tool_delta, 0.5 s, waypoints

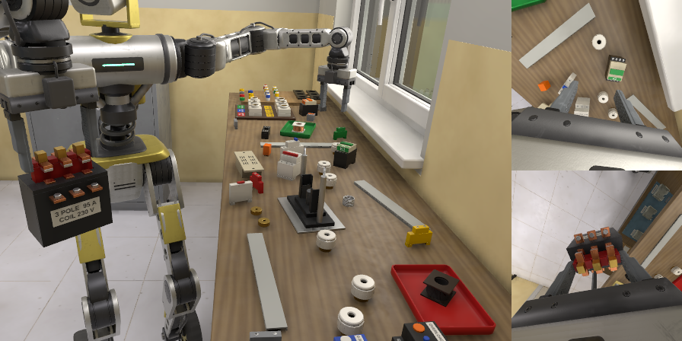R -270 214 543, 0 100 0, 71 0 70, 80. L 258 312 1288, 0 100 0, 76 0 -65, 67. Base. Camera 502, 1 39 92, 100 -3 0

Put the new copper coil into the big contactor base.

R501499498500500500490 L499501500500500500500 B499500556
